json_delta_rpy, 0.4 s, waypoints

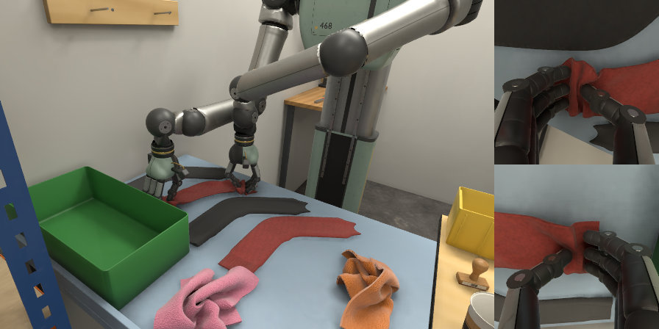R 544 -310 18, 2 -1 -100, 100 -2 2, 13, tips 0 -14 142, 23 17 145, 0 17 145, -23 17 145. L 333 -183 17, 0 2 -100, 55 -83 -2, 12, tips 0 14 142, 23 -16 145, 0 -16 145, -23 -16 145. Base. Camera 1044 271 506, -76 -47 -44, -55 83 5

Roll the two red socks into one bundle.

{"right": {"position": {"x": 1.8, "y": 0.5, "z": 0.1}, "rotation": {"roll": 0.1, "pitch": 0.0, "yaw": 0.0}, "grip": 0.00, "thumb": {"thumb_x": 0.0, "thumb_y": 21.7, "thumb_z": -10.3}, "index": {"index_x": 0.0, "index_y": -14.8, "index_z": -4.5}, "middle": {"middle_x": 0.0, "middle_y": -15.3, "middle_z": -4.8}, "ring": {"ring_x": 0.0, "ring_y": -14.7, "ring_z": -4.5}}, "left": {"position": {"x": -0.4, "y": 0.0, "z": 0.5}, "rotation": {"roll": 0.0, "pitch": 0.1, "yaw": 0.0}, "grip": 0.00, "thumb": {"thumb_x": 0.0, "thumb_y": -21.2, "thumb_z": -9.3}, "index": {"index_x": 0.0, "index_y": 13.5, "index_z": -3.8}, "middle": {"middle_x": 0.0, "middle_y": 13.6, "middle_z": -3.8}, "ring": {"ring_x": 0.0, "ring_y": 13.7, "ring_z": -3.8}}, "base": {"forward": 0.1, "left": 0.1, "turn_left": 0.0}}
